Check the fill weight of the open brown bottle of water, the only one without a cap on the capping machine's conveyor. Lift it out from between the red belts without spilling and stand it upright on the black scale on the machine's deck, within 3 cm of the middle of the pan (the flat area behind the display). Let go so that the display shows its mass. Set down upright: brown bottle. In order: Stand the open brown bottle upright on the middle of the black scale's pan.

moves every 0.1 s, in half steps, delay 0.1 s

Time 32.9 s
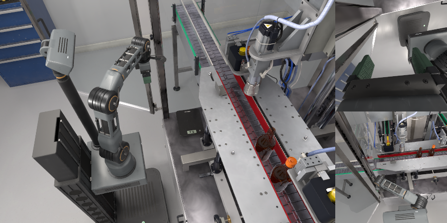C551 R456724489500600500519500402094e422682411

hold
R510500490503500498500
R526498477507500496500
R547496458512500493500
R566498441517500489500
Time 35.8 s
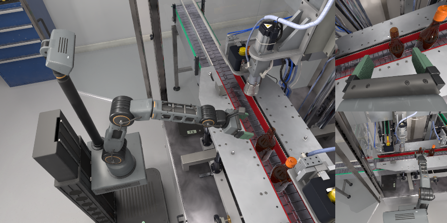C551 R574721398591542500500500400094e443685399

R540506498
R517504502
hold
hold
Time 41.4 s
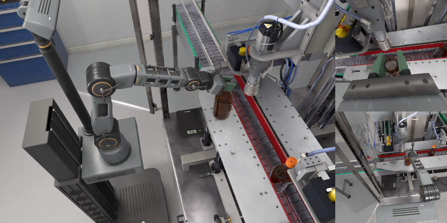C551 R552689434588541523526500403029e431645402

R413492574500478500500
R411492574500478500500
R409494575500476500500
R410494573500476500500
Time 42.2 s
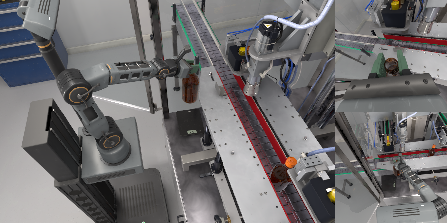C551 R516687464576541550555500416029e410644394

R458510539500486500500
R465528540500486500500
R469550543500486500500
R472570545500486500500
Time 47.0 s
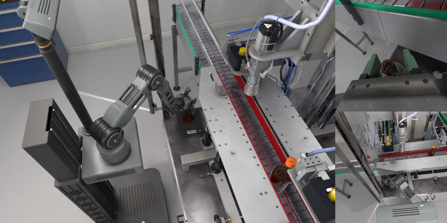C551 R518790504563541566572500431061e466690451

R469476465490500508500
R461466458490500510520
R461450458488500511500
R463438461486500512500
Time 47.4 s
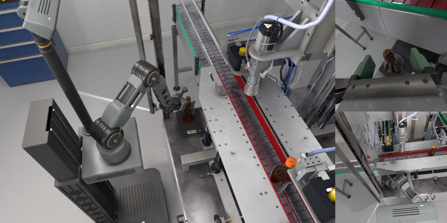C551 R511784497560549563572500431092e463681447

R469432469486500512500
R477434476488500511500
R486446483491500509500
R490462490494500506500
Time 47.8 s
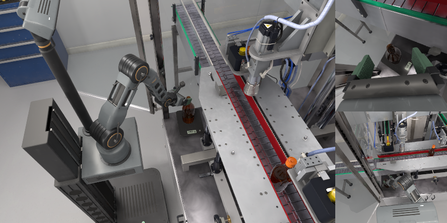C551 R505770491556559558572500431094e454665437

R495482496
R499494498498500501500
R500500500
hold
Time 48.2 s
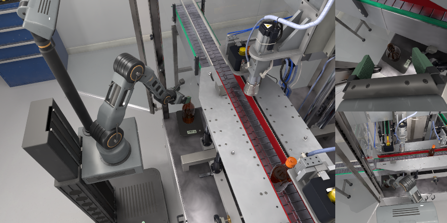C551 R504767490555562557572500431094e450660434

hold
hold
hold
hold
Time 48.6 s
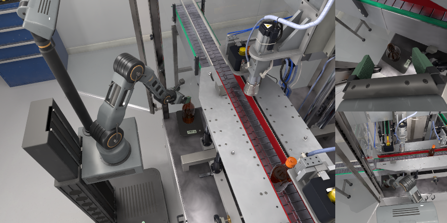C551 R504767490555562557572500431094e450660434

hold
hold
hold
hold
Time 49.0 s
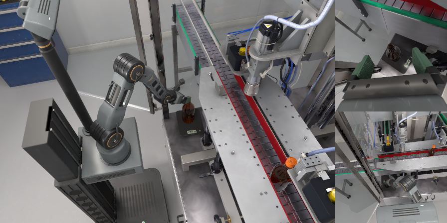C551 R504767490555562557572500431094e450660434

done
